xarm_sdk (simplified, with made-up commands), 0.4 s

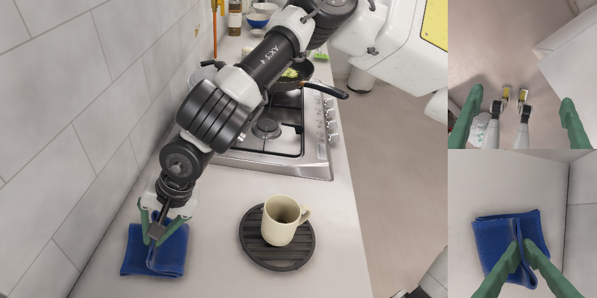R 753 -512 929, 35 -15 -92, 77 -51 37, 3. L 513 -18 1035, 0 0 -100, 0 -100 0, 124. Camera 791 -181 1456, -40 -62 -67, -84 55 0
right.set_servo_cartesian([752.6, -512.4, 929.5, 157.9, -3.8, 58.0])
right.set_gripper_position(20)
left.set_servo_cartesian([512.6, -18.0, 1035.3, -179.9, 0.1, 0.1])
left.set_gripper_position(850)

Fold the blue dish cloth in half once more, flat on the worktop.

right.set_servo_cartesian([755.1, -514.4, 926.5, 157.0, -4.0, 58.1])
right.set_gripper_position(2)
left.set_servo_cartesian([512.3, -17.6, 1035.3, -180.0, 0.2, 0.1])
